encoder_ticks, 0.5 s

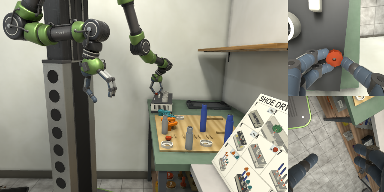R joints 0 -46 139 0 -111 0, 198 -217 240, 37 0 -93, 93 0 37, 60, tips 0 -39 145, 12 38 146, -12 38 146. L joints 71 18 58 -35 -96 -59, 164 664 93, 0 0 -100, -99 -16 0, 12, tips 0 15 144, 12 -19 147, -12 -10 144. Torso joints 839. Base. Camera 585 -866 396, -32 93 -21, 94 33 1
2043,1527,3628,2050,781,2053,60,0,-39,145,12,38,146,-12,38,146,2857,2256,2706,1650,956,1372,12,0,15,144,12,-19,147,-12,-10,144,839,0,0,2048

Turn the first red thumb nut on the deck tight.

2053,1528,3627,2048,782,2043,60,0,-40,145,12,37,146,-12,37,146,2844,2219,2760,1610,1020,1248,0,0,-6,133,12,5,136,-12,-5,142,839,0,0,2048
